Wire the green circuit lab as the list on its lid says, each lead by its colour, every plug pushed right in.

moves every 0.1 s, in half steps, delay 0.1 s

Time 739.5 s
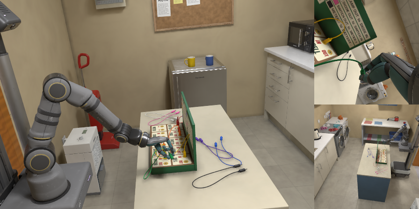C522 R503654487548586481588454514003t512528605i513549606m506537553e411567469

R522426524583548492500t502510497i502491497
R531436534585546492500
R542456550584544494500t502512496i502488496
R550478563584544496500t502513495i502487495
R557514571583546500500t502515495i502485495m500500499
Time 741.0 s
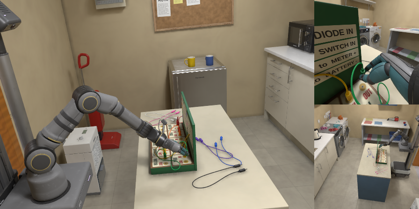C522 R521669511560571537552500414002t513529605i513549606m506537552e430584481

hold
hold
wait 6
R497508504494500497500
R495516507491500492500
R492524511489498492500
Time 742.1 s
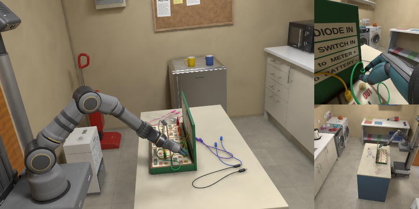C522 R520670511560571536552499415002t514528604i513549606m506537553e431585481

R492524509491498492500
R495520505
R498516502496500497500
R500512500
R500510498
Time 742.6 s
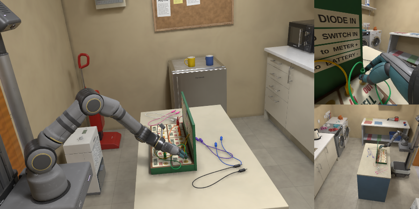C522 R519674513563570533552493415002t514528604i513549606m506537553e432588485

R500510498
R500510498t500509498
hold
R500504498
hold
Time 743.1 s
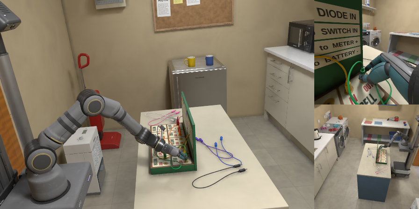C522 R519676513563570533552492415002t514528605i513549606m506537553e432590485

Rt500511496i502489496
Rt500513496i502488496
Rt500514495i503486495
Rt500516494i503484493
R502502498502500502500t500518494i503482493m500500499
